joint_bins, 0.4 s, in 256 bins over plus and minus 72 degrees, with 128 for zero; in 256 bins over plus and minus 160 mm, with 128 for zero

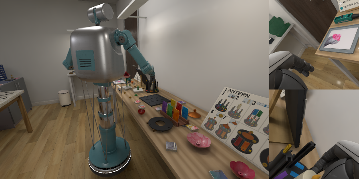R joints 21 29 -24 74 22 -48 20, 522 -322 99, 1 0 -100, 100 -5 1, 19, tips 15 23 124, 15 71 125, 6 45 62. L joints -6 42 4 121 25 -78 33, 396 391 243, 0 0 -100, -96 -27 0, 96, tips 15 12 123, 21 -106 124, 4 -106 125. Torso joints 510. Base. Camera -880 -738 499, 86 40 -31, 42 -91 -3

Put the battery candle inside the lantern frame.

129 126 128 124 127 129 128 11 128 128 128 128 128 128 128 128 128 128 128 128 128 128 128 128 255 128 128 128 128 128 128 128 128 128 128 128 128 128
